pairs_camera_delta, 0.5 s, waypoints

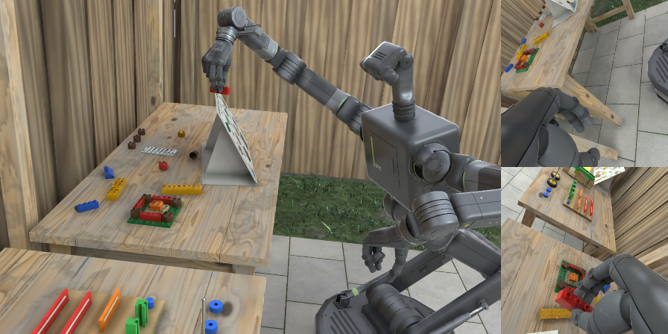R -96 -252 1565, -6 92 38, -37 34 -87, 10, tips 16 33 124, 24 59 125, 7 58 125, -10 43 56, -22 42 50. L 294 230 1108, -6 92 38, 53 36 -77, 28, tips 15 -25 124, 24 -68 125, 6 -68 125, -10 -40 66, -21 -39 60. Base. Camera 724, 6 -92 -38

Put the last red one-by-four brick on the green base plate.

R: position x=-19 y=+8 z=-43 rotation rx=-1.1 ry=+14.2 rz=+5.8 grip=-10 thumb thumb_x=+2 thumb_y=+21 thumb_z=-8 index index_x=-3 index_y=-11 index_z=-4 middle middle_x=-1 middle_y=-11 middle_z=-5 ring ring_x=+0 ring_y=-1 ring_z=+0 little little_x=+0 little_y=+0 little_z=+0 | L: position x=+0 y=+0 z=+0 grip=-1 thumb thumb_x=+0 thumb_y=+0 thumb_z=+0 index index_x=+0 index_y=+1 index_z=+0 middle middle_x=+0 middle_y=+0 middle_z=+0 ring ring_x=+0 ring_y=+0 ring_z=+0 little little_x=+0 little_y=+0 little_z=+0 | base forward=+0 left=+0 turn_left=+0.0
